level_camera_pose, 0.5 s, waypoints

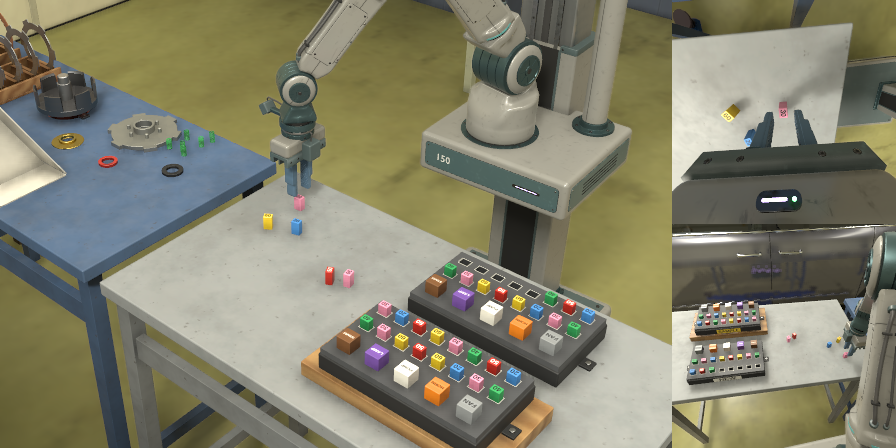R -73 1053 1670, 0 100 0, 64 0 77, 29. Camera 1107, 0 57 82, 100 0 0
R482763668500600500564500577029

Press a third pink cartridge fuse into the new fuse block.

R482769667500600500563500577029
